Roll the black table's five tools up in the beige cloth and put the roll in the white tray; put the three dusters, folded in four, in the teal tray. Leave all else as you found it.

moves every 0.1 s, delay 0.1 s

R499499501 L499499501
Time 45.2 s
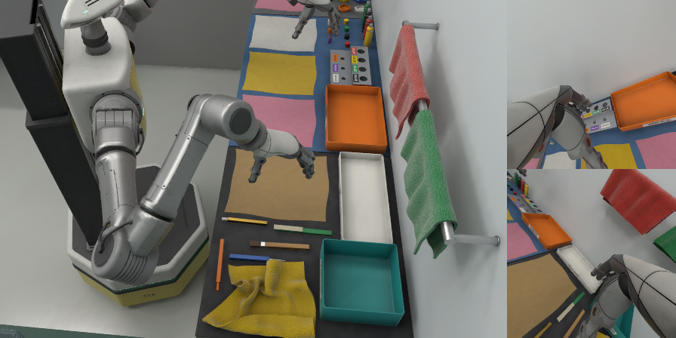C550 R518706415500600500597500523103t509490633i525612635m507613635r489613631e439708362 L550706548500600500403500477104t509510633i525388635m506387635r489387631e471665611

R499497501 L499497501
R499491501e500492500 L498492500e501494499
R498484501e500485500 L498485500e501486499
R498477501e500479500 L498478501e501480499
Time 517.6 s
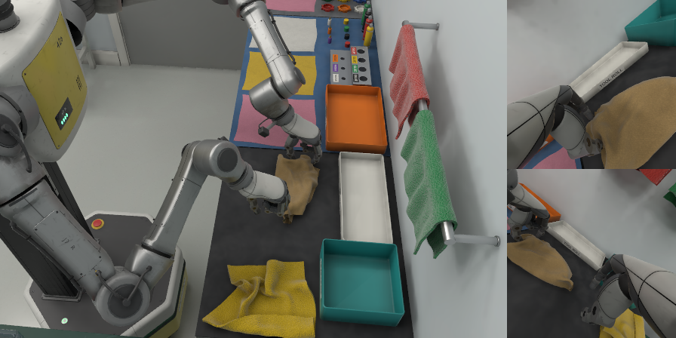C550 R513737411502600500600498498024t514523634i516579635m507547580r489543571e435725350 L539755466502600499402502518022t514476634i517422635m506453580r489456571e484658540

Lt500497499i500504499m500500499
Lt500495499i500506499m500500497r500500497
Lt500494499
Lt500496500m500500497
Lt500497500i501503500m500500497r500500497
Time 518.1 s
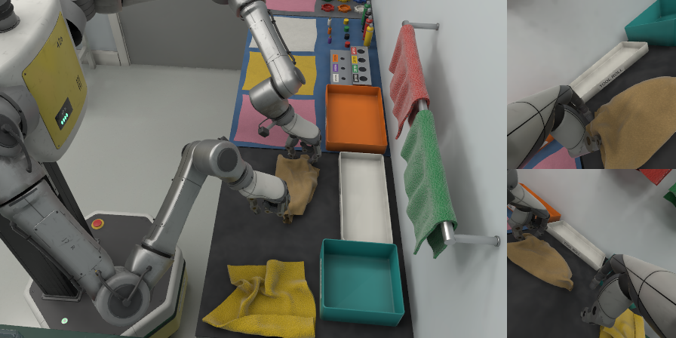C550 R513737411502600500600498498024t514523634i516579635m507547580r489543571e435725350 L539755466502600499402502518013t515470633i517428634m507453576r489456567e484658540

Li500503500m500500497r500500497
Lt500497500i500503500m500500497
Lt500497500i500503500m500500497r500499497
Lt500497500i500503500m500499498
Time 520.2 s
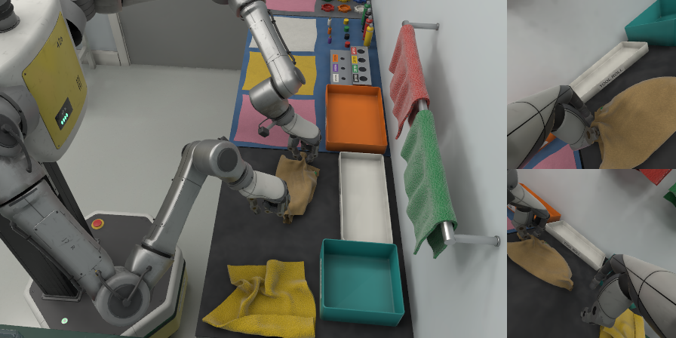C550 R513737411502600500600498498024t514523634i516579635m507547580r489543571e435725350 L539755466502600499402502518000t517458632i518440634m507452570r489455562e484658540

Lt500492498
Lt500493498m500499498
Lt500492497i501508497
Lt500492497
Lt500492497r500500499
Lt500492497
L499498500t500492497
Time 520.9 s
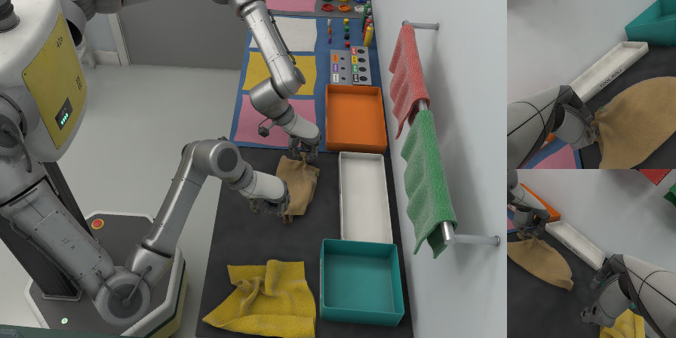C550 R513737411502600500600498498024t514523634i516579635m507547580r489543571e435725350 L539755466502600499402502518000t518456632i518441634m507451568r489454560e484658540

L498496500t500492497
L498494500t500492497
L497492500t500492497
L497491500t500492497
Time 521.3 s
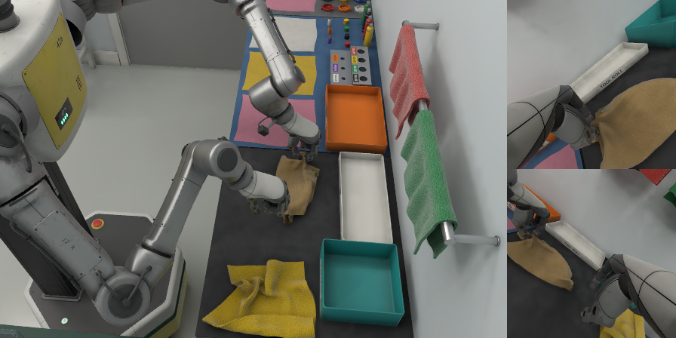C550 R513737411502600500600498498024t514523634i516579635m507547580r489543571e435725350 L539753467502600499402502518000t518456632i518441634m507451568r489454560e483657540

L497492500t500492497
L497493500t500492497
L498494500t500492497
L498496500t500492497
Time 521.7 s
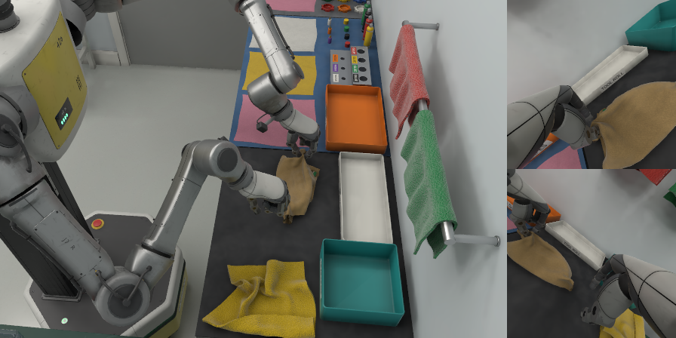C550 R513737411502600500600498498024t514523634i516579635m507547580r489543571e435725350 L538750467502600499402502518000t518456632i518441634m507451568r489454560e483655541

Lt500492497
L499498500t500492497
Lt500492497
L499499500t500492497
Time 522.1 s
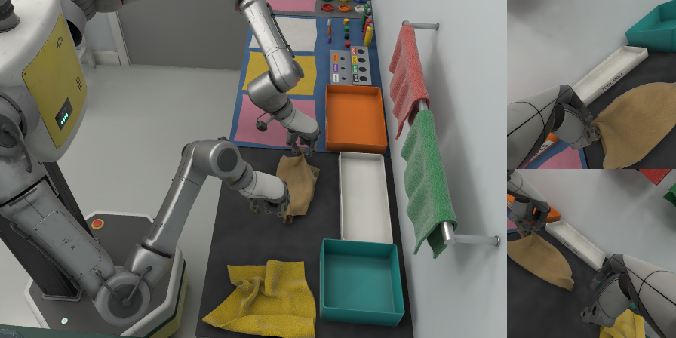C550 R513737411502600500600498498024t514523634i516579635m507547580r489543571e435725350 L538749467502600499402502518000t518456632i518441633m507451568r489454560e483654541

Lt500492497
Lt500492497
Lt500491497i501510497
L498498500t500490496
L497495500t500489496i502511496
L495490501t501488496i502511495
L493486501t501488496
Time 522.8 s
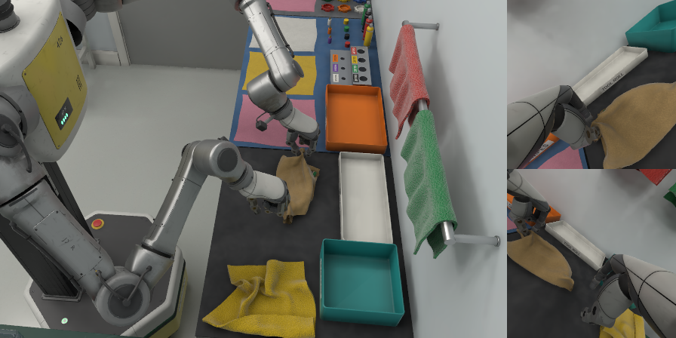C550 R513737411502600500600498498024t514523634i516579635m507547580r489543571e435725350 L537749467502600499402502518000t517457632i518442634m507451567r489454560e483654542

L491484501t501488496
L489485500t501488496
L488487501t501488496
L487489502t501489496
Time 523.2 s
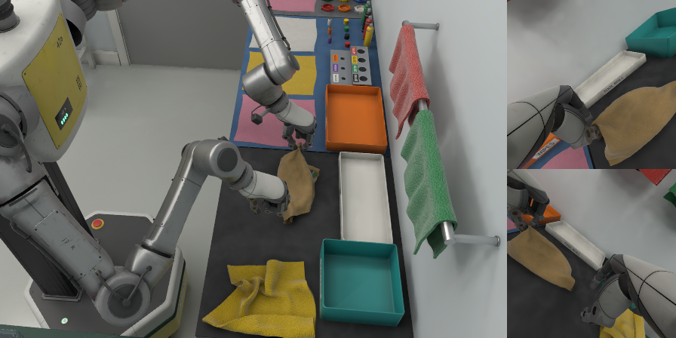C550 R513737411502600500600498498024t514523634i516579635m507547580r489543571e435725350 L534742467502600499402502518000t518456633i518441634m507451568r489454560e482649545

L486491501t501489496
L485492501t501489496
L485493502t501489496
L485493502t501489496
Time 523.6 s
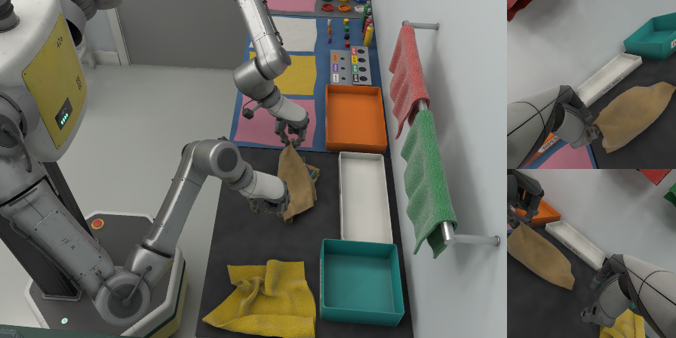C550 R513737411502600500600498498024t514523634i516579635m507547580r489543571e435725350 L528739468502600499402502518000t518456633i518441634m507451568r489454560e481647547

L484495501t501489496
L482497501t501489496
L482499502t501489496
L482500502t501489496
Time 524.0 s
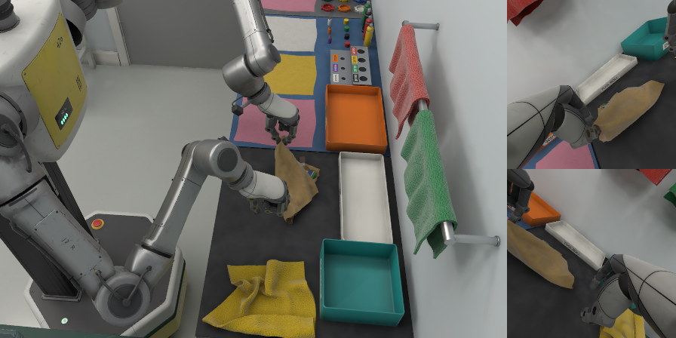C550 R513737411502600500600498498024t514523634i516579635m507547580r489543571e435725350 L522737468502600499402502518000t518456633i518441634m507451568r489454560e480646549

L482500501t501489496
L482501502t501489496
L483503502t501489496
L483505502t501489496
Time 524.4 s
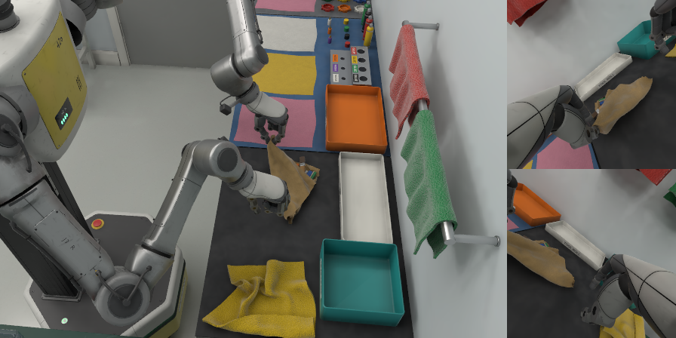C550 R513737411502600500600498498024t514523634i516579635m507547580r489543571e435725350 L515738469502600499402502518000t518456633i518441634m507451568r489454560e479646551

L484506501t501489496
L485507501t501489496
L485508501t501489496
L485508501t501489496
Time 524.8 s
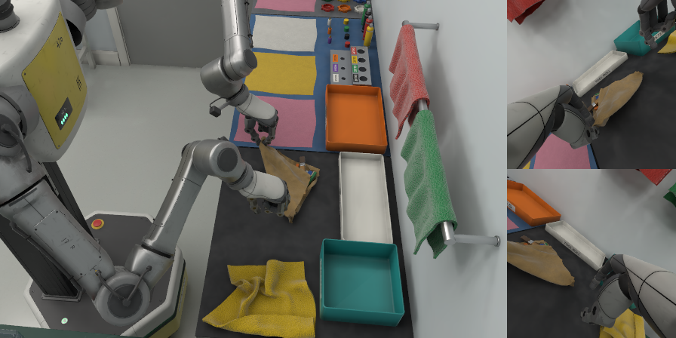C550 R513737411502600500600498498024t514523634i516579635m507547580r489543571e435725350 L508741470502600499402502518000t518456633i518441634m507451568r489454560e478650552

L485510501t501489496e502505497
L487511501t501489496e502506497
L488511501t501489496e501509499
Re502497499 L490510501t501489496e500511499
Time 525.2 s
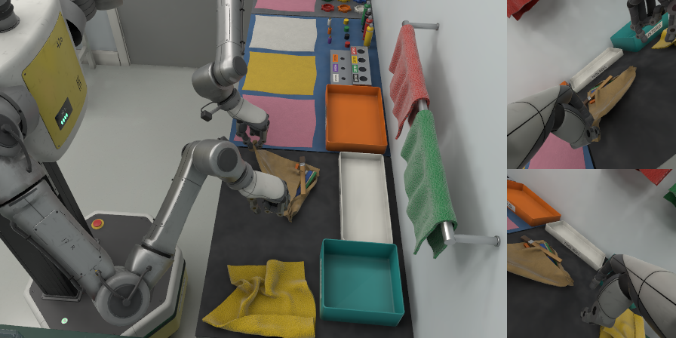C550 R513737411502600500600498498024t514523634i516579635m507547580r489543571e435725350 L502746471502600499402502518000t518456633i518441634m507451568r489454560e478653552

L493507500t501489496
L496503500t501489496
Lt501489496
L499499500t501489496
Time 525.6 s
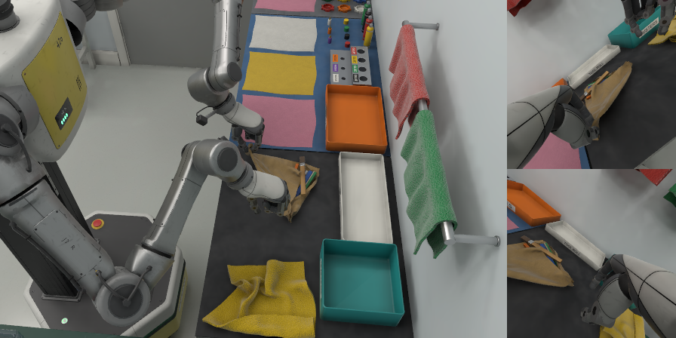C550 R513737411502600500600498498024t514523634i516579635m507547580r489543571e435724349 L500749471502600499402502518000t518456633i518441634m507451568r489454560e478655552

Lt501489496
Lt501489496
Lt501489496
Rt501503500i500498500 Lt501489496
R500499502500498500500t500502500i500499500 Lt501489496
R501499506500496500500t501509499i501492499m500500499r500500499 Lt501489496
R503500512500493500500t500501500i500499500m500499500r500501500 Lt501489496
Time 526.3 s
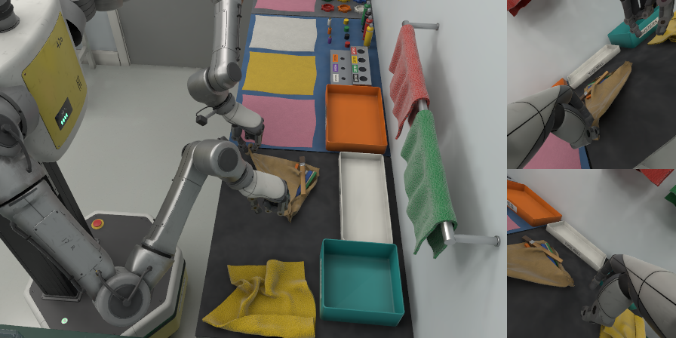C550 R513737412502600500600498501019t515526634i517577635m507547580r489543571e436724350 L500748471502600499402502518000t518456633i518441634m507451568r489454560e478655552

R505501518500489500500t500502500i500498500m500499500r500501500 Lt501489496
R507502523500486500500t500509498i500492498m500500498r500500498 Lt501489496
R508502526500484500500t500499500i499500500m500501500r500499500 Lt501489496
R508502526500484500500 Lt501489496
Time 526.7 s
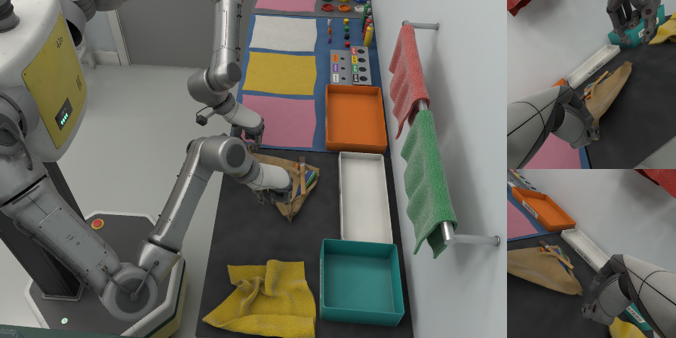C550 R516738421501600500598499519009t516533633i517570634m507547578r489544570e440722352 L500748471502600499402502518000t518456633i518441634m507451568r489454560e478655552

R509501526501484499500m500500502r500500501 Lt501489496
R508501526501484499500 Lt501489496
R508502526501484500500 Lt501489496
R508503526501484500500 Lt501489496
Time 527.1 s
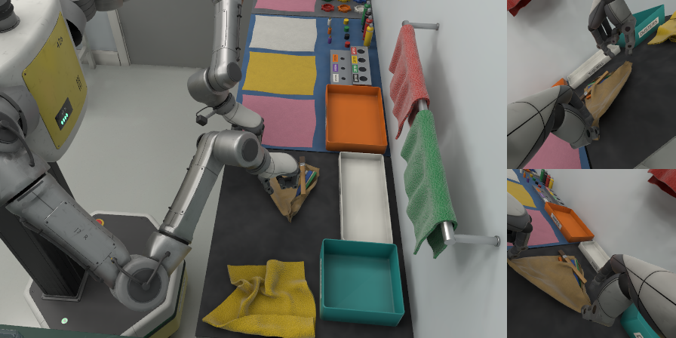C550 R520739432501600500591499542018t515527634i516575635m507547580r489543571e446718355 L500748471502600499402502518000t518456633i518441634m507451568r489454560e478655552

R509502526501483500500t500501500i500499500 Lt501489496
R508503525501483500500t500504500i500497500m500500499 Lt501489496
R508505523501483499500t501508499i501493499m500500497r500500498 Lt501489496
R508506522501482499500t500501500i500499500m499500500r500500501 Lt501489496
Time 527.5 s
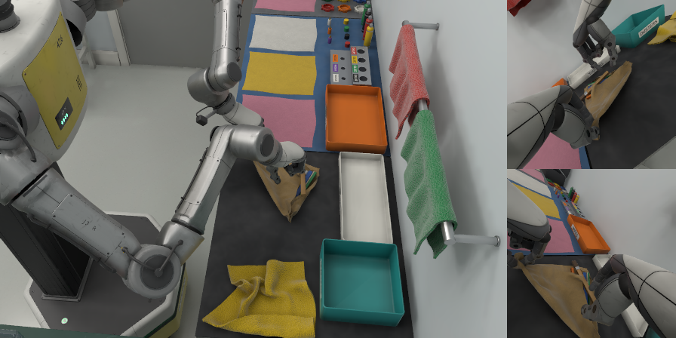C550 R525741443501600500578499563013t515530634i516572635m507547579r489544571e452714360 L500749471502600499402502518000t518456633i518441634m507451568r489454560e478655552

R508506523501482500500t500497500m500500501r500500501 Lt501489496
R508506523501482500500 Lt501489496
R508505522501483500500 Lt501489496
R507506520501484500500 Lt501489496
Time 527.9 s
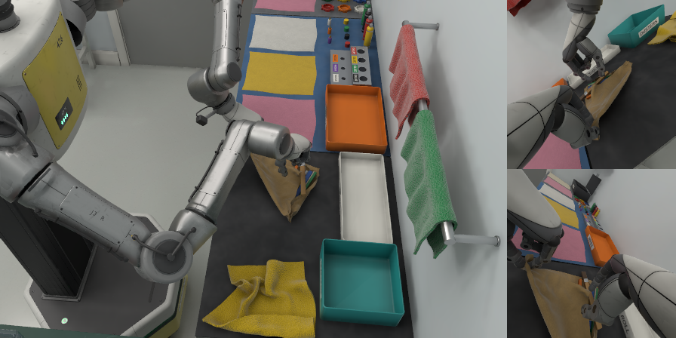C550 R528744453500600501559499581016t515528634i516573635m507547580r489544572e459709365 L500749471502600499402502518000t518456633i518441634m507451568r489454560e478655552

R506507518500486499500 Lt501489496
R504507512500491499500 Lt501489496
R501507507501495500500 Lt501489496
R499508502501498500500 Lt501489496
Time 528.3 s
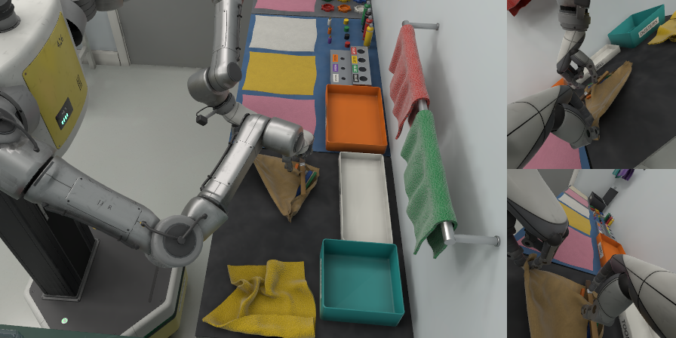C550 R531748458500600501546499589016t515528634i516573635m507547580r489544572e462706370 L500749471502600499402502518000t518456633i518441634m507451568r489454560e478655552

R499509500 Lt501489496
R499508500 Lt501489496
R499507500 Lt501489496
R499504500 Lt501489496
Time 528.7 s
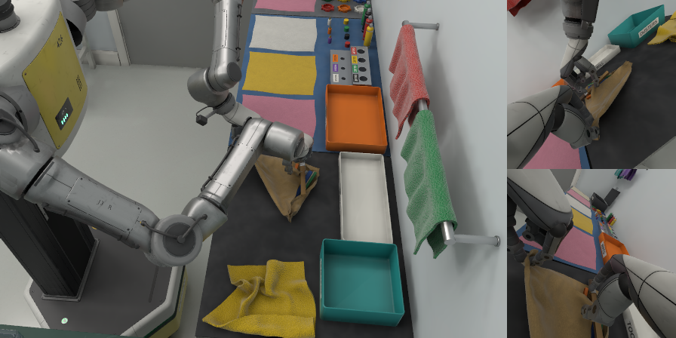C550 R531751459500600501546498589016t515528634i516573635m507547580r489544572e461708371 L500748471502600499402502518000t518456633i518441634m507451568r489454560e478655552

R499502500 Lt501489496
Lt501489496
Lt501489496
Lt501489496
Lt501489496
Lt501489496
Lt501489496
R499500499 Lt501489496
R499502499 Lt501489496
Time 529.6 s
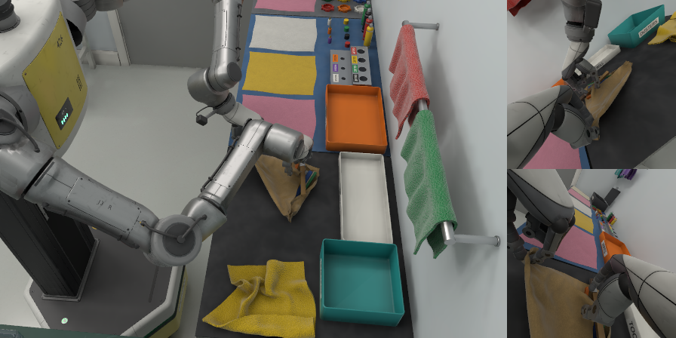C550 R531752459501600502546498589016t515528634i516573635m507547580r489544572e461708371 L500749471502600499402502518000t518456633i518441634m507451568r489454560e478655552

R499504500 Lt501489496
R498505500 Lt501489496
R498504499 Lt501489496
R499503499 Lt501489496
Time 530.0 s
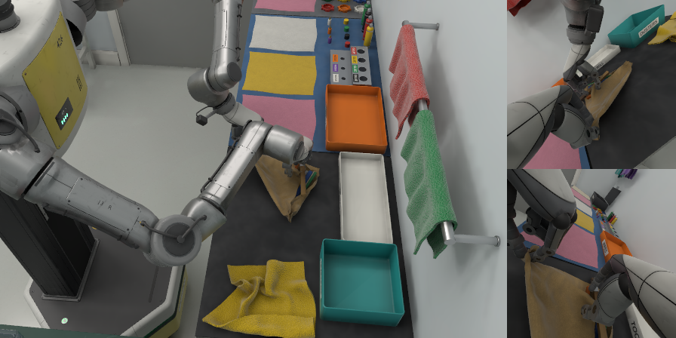C550 R531754459500600501546498589016t515528634i516573635m507547580r489544572e460709371 L500749471502600499402502518000t518456633i518441634m507451568r489454560e478655552

Lt501489496
Lt501489496
Lt501489496
Lt501489496
Lt501489496
Rt500501500i500499500 Lt501489496
R499499500t500503500i500497500r500500499 Lt501489496
Rt500505499i500495499m500500497r500500497 Lt501489496
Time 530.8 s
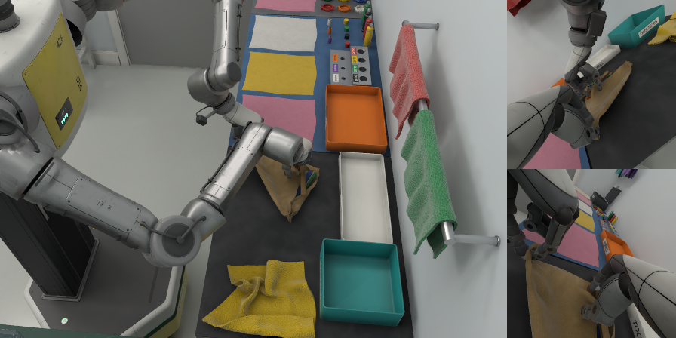C550 R531755459501600502546498589015t515528634i516573635m507547580r489544572e460709371 L500749471502600499402502518000t518456633i518441634m507451568r489454560e478655552

Rt500500501i499500500m499500500r500500499 Lt501489496
Rt500504499i500496499m500500499r500500499 Lt501489496
R499499500t500499501i500501501m500500502r500500502 Lt501489496
Rt500501500i500499500 Lt501489496
Rt500504499i501497499m500500499r500500499 Lt501489496
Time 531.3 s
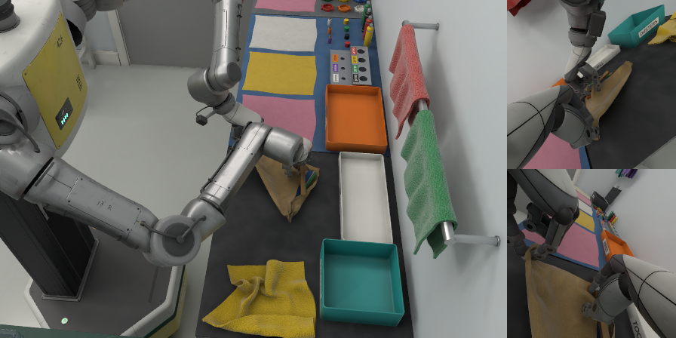C550 R531755459501600502546498589011t515531634i516570635m507547580r489543571e460709372 L500749471502600499402502518000t518456633i518441634m507451568r489454560e478655552

R500499500t500502500i500498500m500500501r500500501 Lt501489496
Rt500503499i500497499m500501500r500500499 Lt501489496
Rt500499501i499502501m500500501r500500501 Lt501489496
Ri500501500 Lt501489496
Rt500503499i500497499m500500498r500500499 Lt501489496
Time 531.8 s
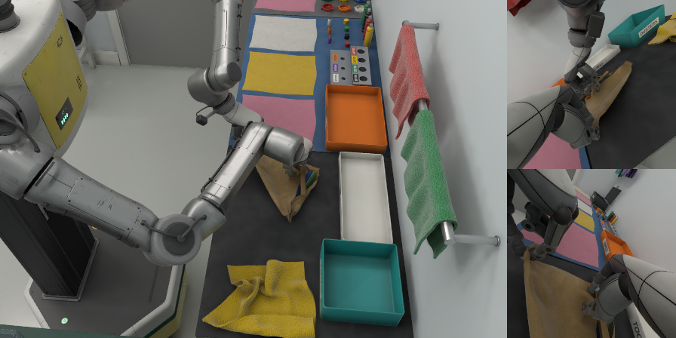C550 R531755459501600502546498589009t516533634i517569635m507547580r489543571e460709372 L500749471502600499402502518000t518456633i518441634m507451568r489454560e478655552

R499499500t500500501i500499500m499500500r500500501 Lt501489496
Rt500503499i500498500r500500499 Lt501489496
Rt500504499i500498500m500500498r500500497 Lt501489496
R499498500t500501500i500500501m500500501r500500501 Lt501489496
Rt500501500i500499500m500500501r500500501 Lt501489496
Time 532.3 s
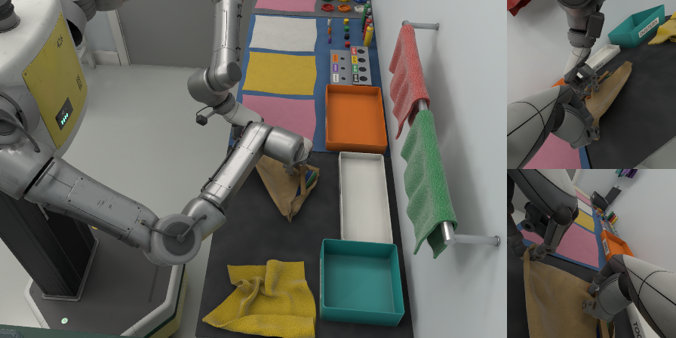C550 R531755460501600501546498589003t516537633i517566635m507547578r489543569e460709372 L500749471502600499402502518000t518456633i518441634m507451568r489454560e478655552

R499499500t500503499i500497499m500500499r500500499 Lt501489496
Rt500505499i500495499m500500496r500500497 Lt501489496
R499499500t500504499r500500497 Lt501489496
Rt499496501i499503501m500500503r500500503 Lt501489496
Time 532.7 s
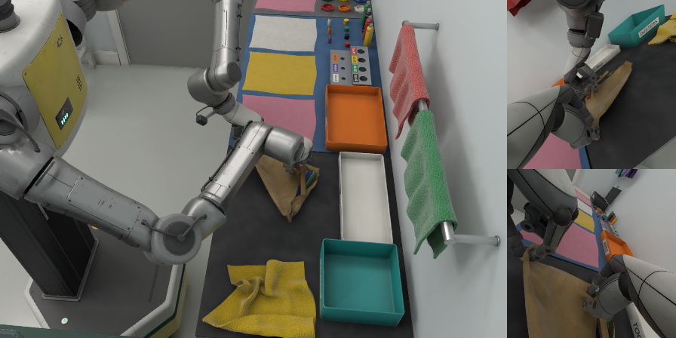C550 R531755460501600502546498589000t517540633i517562634m507547576r489543568e460709372 L500749471502600499402502518000t518456633i518441634m507451568r489454560e478655552

Rt499500501i500499500m500500503r500500502 Lt501489496
Rt500502500i501498499m500501500r500501499 Lt501489496
Rt500504499i501496499m500500496r500500497 Lt501489496
R499499500t500503499i500497499r500500497 Lt501489496
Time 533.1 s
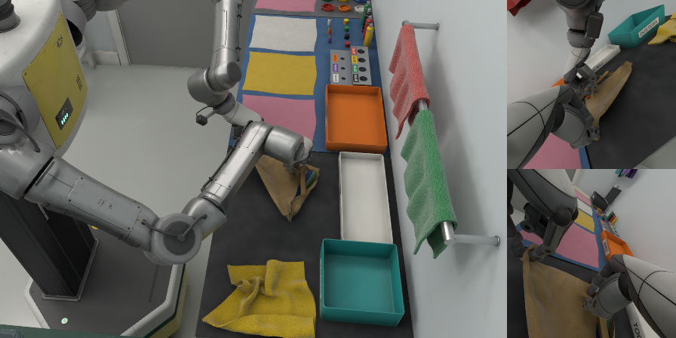C550 R531755460501600502546498589000t517540633i518561634m507547577r489544568e460709372 L500749471502600499402502518000t518456633i518441634m507451568r489454560e478655552

R500499500t499497501i499504501m500500503r500499503 Lt501489496
Rt499500500i499501500m500500503r500500503 Lt501489496
Rt500502500m500501500r500501500 Lt501489496
Rt500504499i500497499m500500497r500500497 Lt501489496
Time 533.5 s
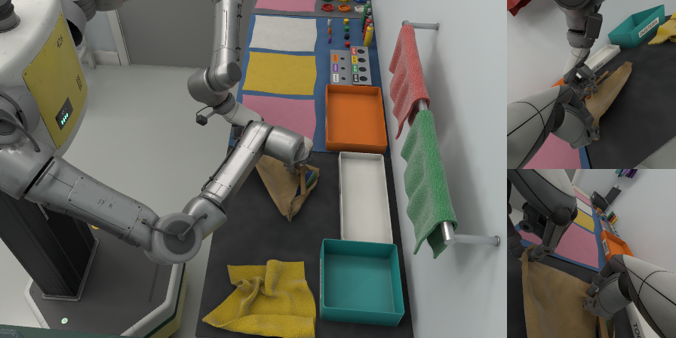C550 R531755460501600502546498589000t517540633i517562634m507547578r489544570e461709373 L500749471502600499402502518000t518456633i518441634m507451568r489454560e478655552

Ri500498500m500500497r500500497 Lt501489496
Rt500501500m500500497r500500497 Lt501489496
Rm500500497r500501497 Lt501489496
Rt499501500i500499500m500500497 Lt501489496
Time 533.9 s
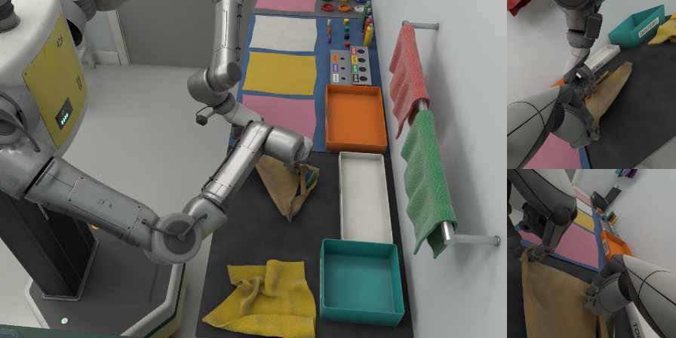C550 R531755460501600502546498589000t517543633i518560634m507547574r489544565e461709373 L500749471502600499402502518000t518456633i518441634m507451568r489454560e478655552

Rm500500498r500501498 Lt501489496
Rt500503499i501498499r500501500 Lt501489496
Rt500508497i501492497r500501499 Lt501489496
Rt501513495i502488495m500500498r500501498 Lt501489496
Rt501512496m500500497 Lt501489496
Rt501512496r500501498 Lt501489496
Rt501512496m500501498r500501498 Lt501489496
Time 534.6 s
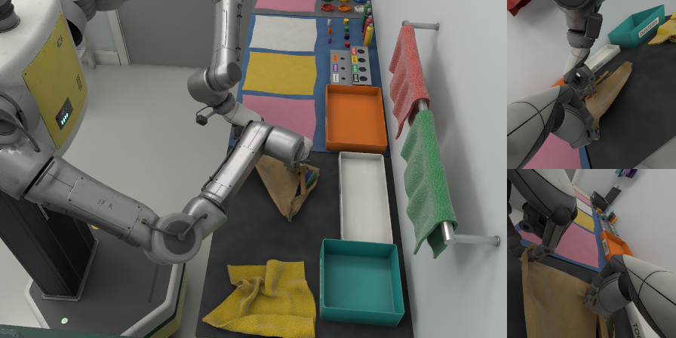C550 R531755460501600502546498589000t518544633i518558634m507548571r489546562e461709373 L500749471502600499402502518000t518456633i518441634m507451568r489454560e478655552

Rt501512496m500501498 Lt501489496
Rt501512495 Lt501489496
Rt501512495 Lt501489496
Rt501512495 Lt501489496
Rt501512496 Lt501489496
R498498500t501512496 Lt501489496
R498497499t501512496 Lt501489496
R498496498t501512495 Lt501489496
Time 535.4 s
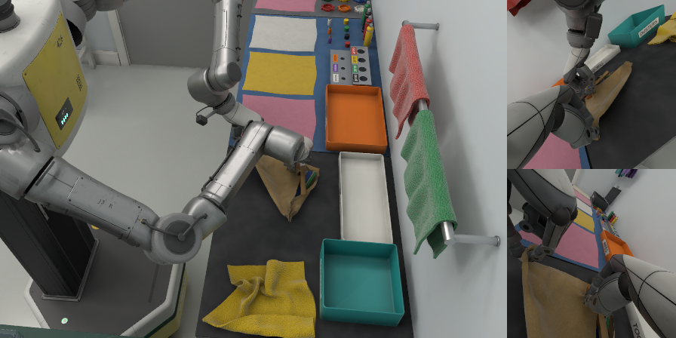C550 R531755460501600502546498589000t518545633i518558634m507549568r489547560e461709372 L500749471502600499402502518000t518456633i518441634m507451568r489454560e478655552

R497494498t501513495 Lt501489496
R497493498t501513495 Lt501489496
R497492498t501512495 Lt501489496
R497493498t501512495 Lt501489496
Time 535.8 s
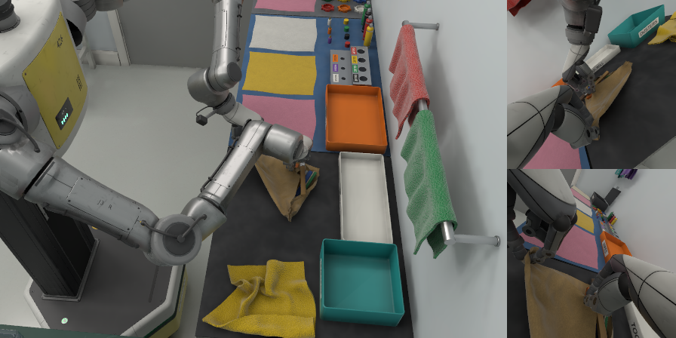C550 R530753459501600502546498589000t518545633i518558634m507549568r489547560e461708371 L500749471502600499402502518000t518456633i518441634m507451568r489454560e478655552

R497494499t501512495 Lt501489496
R498495499t501513495 Lt501489496
Rt501513495 Lt501489496
R498498499t501513495 Lt501489496
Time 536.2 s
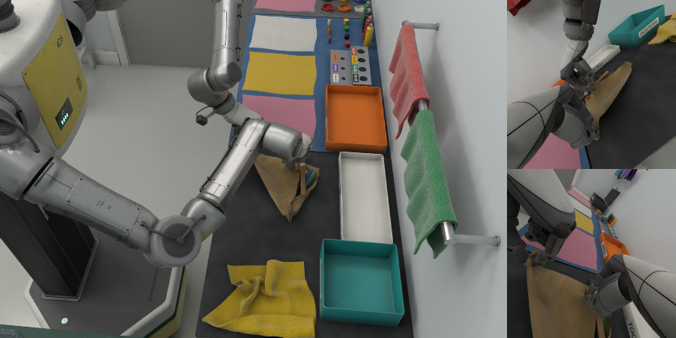C550 R530751459501600502546498589000t518545633i518558634m507549568r489547560e461708370 L500748471502600499402502518000t518456633i518441634m507451568r489454560e478655552

Rt501512495 Lt501489496
Rt501512495 Lt501489496
Rt501513495 Lt501489496
Rt501513495 Lt501489496
Rt501513495 Lt501489496
Rt501512495 Lt501489496
Rt501512495 Lt501489496
Rt501513495 Lt501489496
Rt501513496 Lt501489496
Rt501513496 Lt501489496
Rt501512495 Lt501489496
Rt501513495i502488496 Lt501489496
Rt501512495 Lt501489496
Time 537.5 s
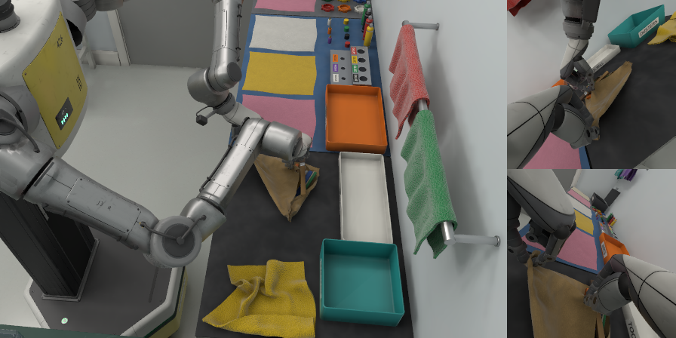C550 R530751459501600502546498589000t518545633i518557634m507549568r489547560e461708370 L500749471502600499402502518000t518456633i518441634m507451568r489454560e478655552

Rt501512495 Lt501489496
Rt501513495i502488495 Lt501489496
Rt501513495 Lt501489496
Rt501513495 Lt501489496
Rt501513495 Lt501489496
Rt501513495 Lt501489496
Rt501513495 Lt501489496
R499498499t501513495 Lt501489496
R497497499t501513495 Lt501489496
R494493498500502500500t501513495 Lt501489496
R491490496500503500500t501513495 Lt501489496
